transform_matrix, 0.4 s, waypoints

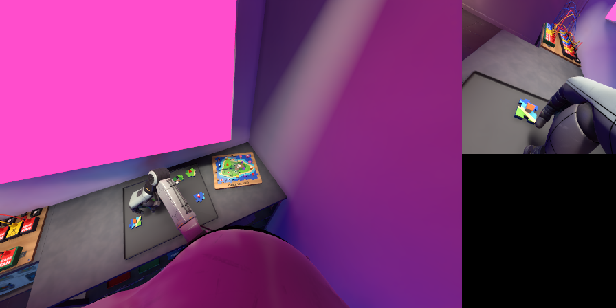R 338 479 65, -11 -1 -99, -32 95 3, 18, tips 20 30 148, 20 82 150, 8 52 89, -14 49 79. Base. Head 9 50. Camera 106 12 868, 64 10 -76, 15 -99 0
matrix: -0.941 -0.320 -0.111 0.338 -0.321 0.947 -0.010 0.479 0.108 0.026 -0.994 0.065; gripper: 0.018; thumb: 0.020 0.030 0.148; index: 0.020 0.082 0.150; middle: 0.008 0.052 0.089; ring: -0.014 0.049 0.079
base: 0.000 0.000 0.000
head: 0.150 0.868

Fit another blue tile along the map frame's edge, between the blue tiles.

matrix: -0.886 -0.441 -0.143 0.290 -0.441 0.897 -0.032 0.540 0.142 0.034 -0.989 0.064; gripper: 0.019; thumb: 0.020 0.030 0.149; middle: 0.008 0.052 0.090; ring: -0.014 0.049 0.080
